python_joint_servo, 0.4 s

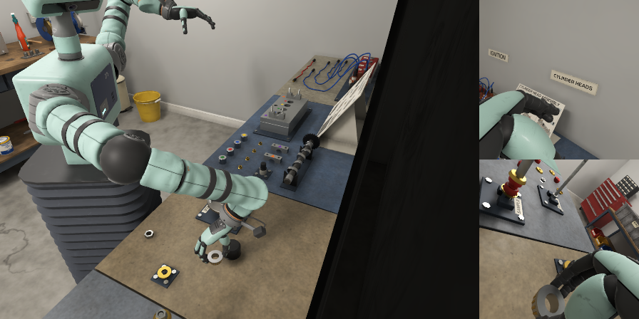R joints 80 65 -105 75 -109 114 -32, 416 -418 72, 1 -1 -100, -97 -25 0, 33, tips 13 15 105, 18 61 106, 3 60 105. L joints 9 122 34 139 -115 50 -58, 377 156 500, 44 -73 -52, -89 -45 -11, 81, tips 13 10 103, 18 -89 104, 3 -89 105. Torso joints 314. Base. Camera 458 -918 727, 4 82 -58, 100 -5 0
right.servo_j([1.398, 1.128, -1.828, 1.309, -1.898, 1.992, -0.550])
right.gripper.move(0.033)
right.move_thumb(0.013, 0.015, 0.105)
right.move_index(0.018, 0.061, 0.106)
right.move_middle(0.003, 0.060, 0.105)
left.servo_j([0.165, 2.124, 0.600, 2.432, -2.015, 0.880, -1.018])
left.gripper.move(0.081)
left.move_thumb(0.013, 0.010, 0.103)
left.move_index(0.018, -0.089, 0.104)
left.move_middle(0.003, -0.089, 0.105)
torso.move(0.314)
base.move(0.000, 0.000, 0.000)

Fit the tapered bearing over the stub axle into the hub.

right.servo_j([1.481, 1.093, -1.723, 1.391, -1.850, 2.145, -0.345])
right.gripper.move(0.018)
right.move_thumb(0.014, 0.027, 0.103)
right.move_index(0.017, 0.052, 0.104)
right.move_middle(0.003, 0.056, 0.104)
